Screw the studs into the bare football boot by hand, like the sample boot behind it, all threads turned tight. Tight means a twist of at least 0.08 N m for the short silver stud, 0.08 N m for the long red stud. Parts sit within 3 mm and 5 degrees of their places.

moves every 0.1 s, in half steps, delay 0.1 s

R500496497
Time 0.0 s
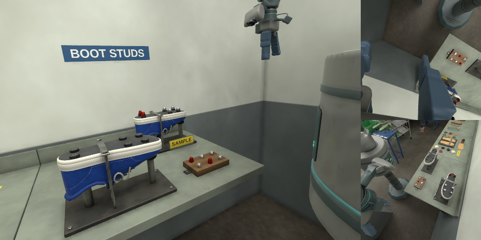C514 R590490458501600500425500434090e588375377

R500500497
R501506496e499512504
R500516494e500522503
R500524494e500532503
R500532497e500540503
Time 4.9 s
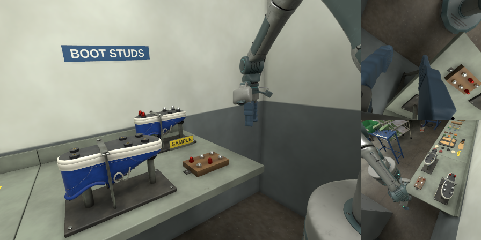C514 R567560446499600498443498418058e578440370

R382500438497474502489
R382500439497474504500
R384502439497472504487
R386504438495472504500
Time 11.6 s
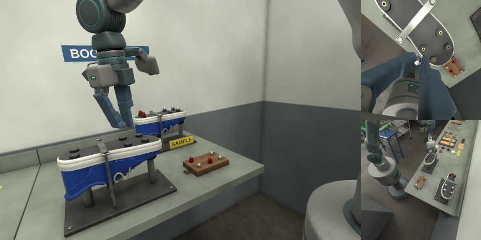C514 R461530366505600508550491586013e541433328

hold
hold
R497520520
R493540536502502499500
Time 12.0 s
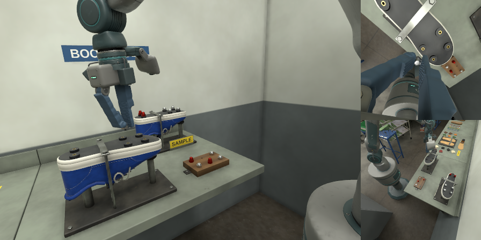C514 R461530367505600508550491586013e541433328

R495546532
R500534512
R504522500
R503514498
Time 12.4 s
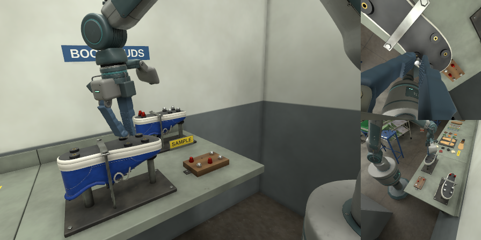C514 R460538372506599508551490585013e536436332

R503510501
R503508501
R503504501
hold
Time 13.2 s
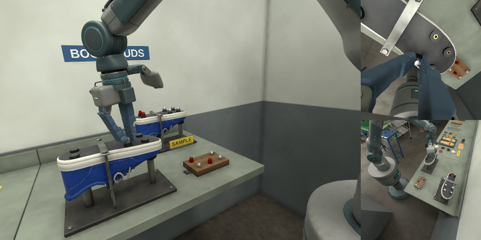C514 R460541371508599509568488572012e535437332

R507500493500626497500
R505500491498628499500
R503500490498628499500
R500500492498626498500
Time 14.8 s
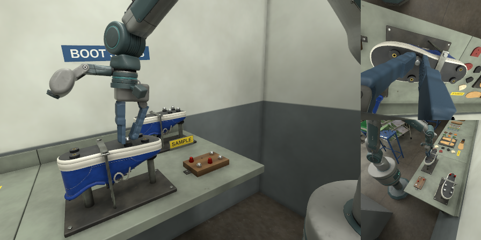C514 R457541369486599495408485462012e540434334

R503500509500622500500
R505500508500622500500
R507500507500622500500
R508500506500622500500
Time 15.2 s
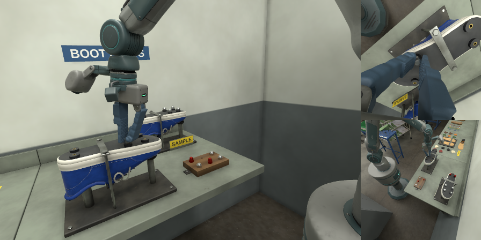C514 R457541371487599507412485545012e541433331

R510500505500624500500
R511500503500626500500
R512500500498624499500
R509500499500588500500
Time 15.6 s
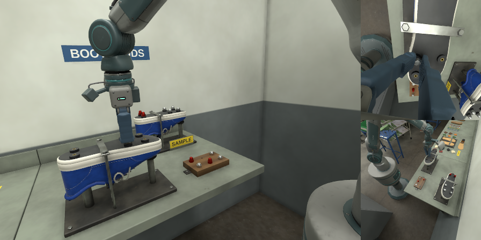C514 R458541372497599514479485597012e539434330

R506500499500540500500
hold
hold
R502500498500500500510
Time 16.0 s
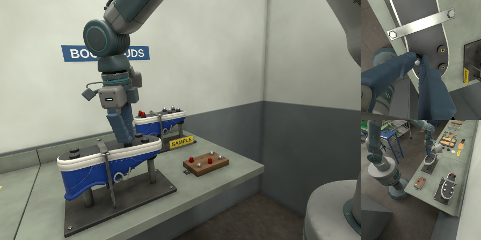C514 R459541372501599515506485599012e537435330

R502500498500500500508
hold
hold
R502496498500492500500
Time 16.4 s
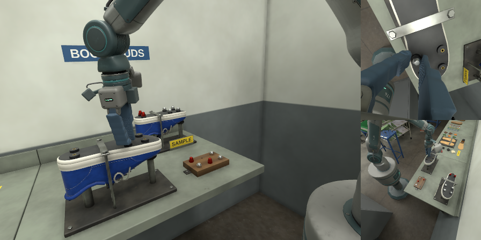C514 R459541372501599515506485599020e537435330

R502490502500476500500
R500484502502448500500
R496484500506412502500
R494488497508388503500
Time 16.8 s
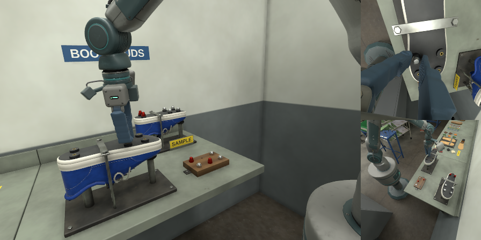C514 R458540372497599516481484597020e538434330

R493492496507382504500
R494496494504386505500
R496498493502388507500
R499496491503390508500
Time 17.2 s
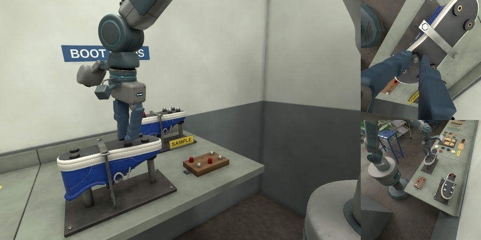C514 R457539371483598511417480552020e543432329

R500496491501392508500
R501496487500394508500
R502498490498392506500
R506498489497386506500
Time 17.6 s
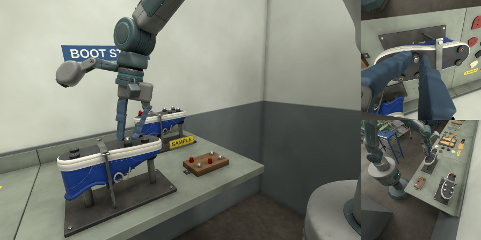C514 R456539369475597496405475480020e546431332

R509498488495382507500
R511498490494378506500
R514498491493374504500
R515500493494372502500
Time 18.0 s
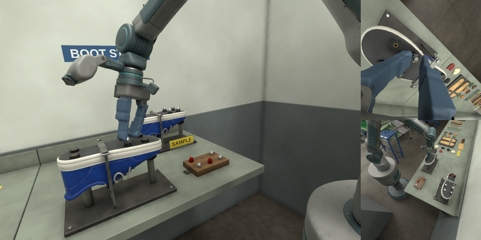C514 R458539367485596475453471417020e541435338

R516500496496374499500
R516498500498374498500
R516498502500374500500
R515498505500374500500
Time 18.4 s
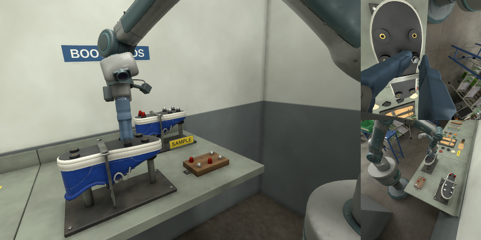C514 R460539367511595470535468412020e531443342

R514498508501374498500
R511498511501376499500
R508500512503376501500
R507502512503374501500
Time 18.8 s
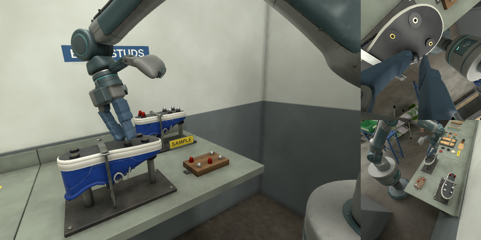C514 R462539369530595490590468472020e524447339

R503504510502384500500
R499508508502414500500
R498510506502446501500
R501506503502476501500
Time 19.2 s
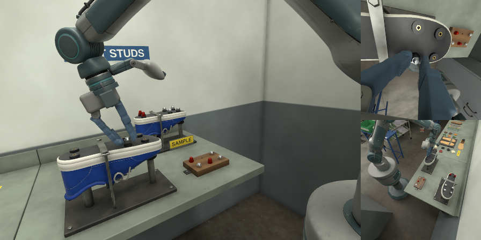C514 R462541371530595513587468538020e525444333

hold
R503496499500500500500
hold
hold
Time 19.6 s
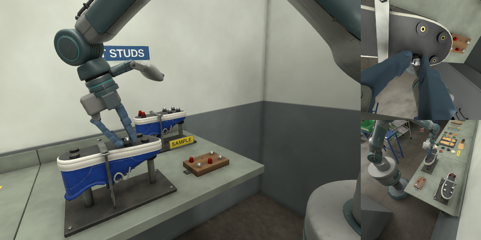C514 R462541371529595515584468544020e525443332

R503498499502500501489
hold
hold
hold
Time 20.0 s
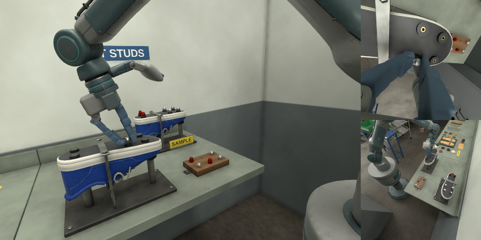C514 R461541371529595516584467544015e525443332

R506496499499520502500
R506498494499566502500
R506498490500606500500
R502498488498624499500
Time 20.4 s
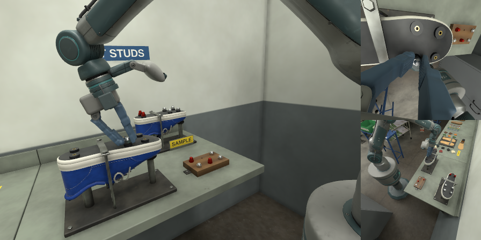C514 R462542370531595507593468518015e524445333

R502498488498626500500
R499498490500626500500
R495498491500628500500
R494496494500628500500
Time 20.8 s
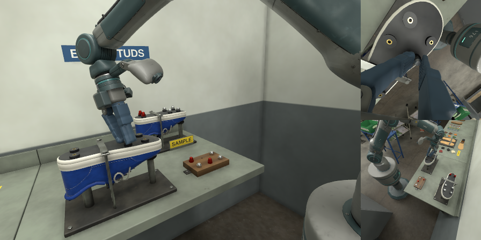C514 R461542368525595480573468440015e524447340

R493496495500628500500
R492496497500628500500
R491496501497628501500
R493496503498626500500
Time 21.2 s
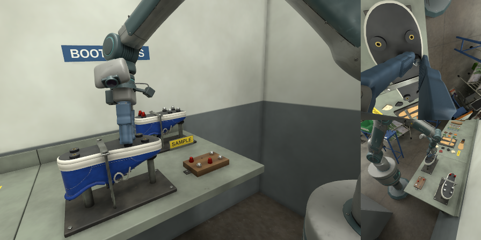C514 R459542367499595469498469405015e532442343

R494496506500626500500
R494496508500628500500
R497496511500624500500
R499496511500616500500
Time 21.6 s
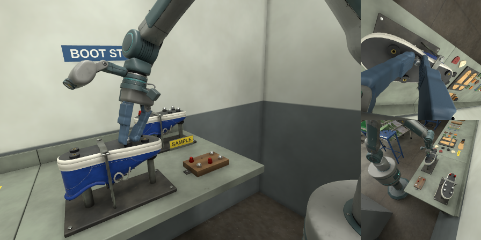C514 R457542368474595481425468442015e542434338

R502496511500608500500
R502494510499600502500
R504494509498592501500
R506494508498588502500
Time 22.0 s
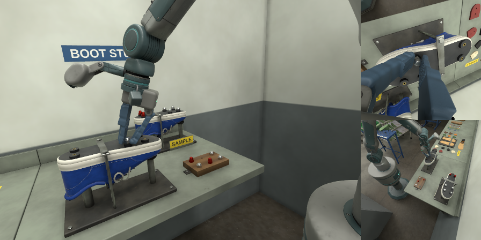C514 R456542370468595504406467508015e548430331

R507496507498586500500
R508496506500586500500
R509496505498588501500
R509496504498594501500
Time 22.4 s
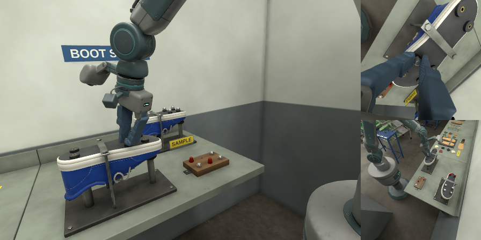C514 R457542371475594522428467561015e547430327

R510496502498598501510
R509496502500576500505
R505496498500538500500
hold
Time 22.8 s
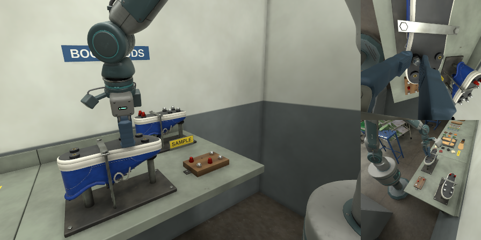C514 R458541373491594532473467590020e542432325

hold
hold
R500494500497480501500
R498488499499458502500
R496484498500434500500
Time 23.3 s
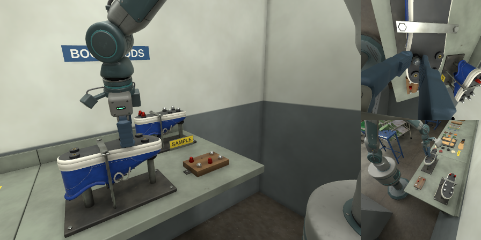C514 R458541372490594531470467590020e542432325

R496486495500416500500
R495492497500410500500
R496494496500412503500
R497496492501412502500
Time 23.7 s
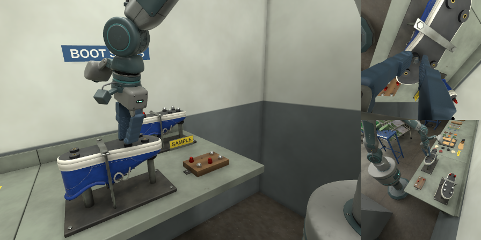C514 R457539372476595522428468562020e547429326

R500498491500412500500
R501498491500410500500
R502498491500406500500
R504498488500398500500
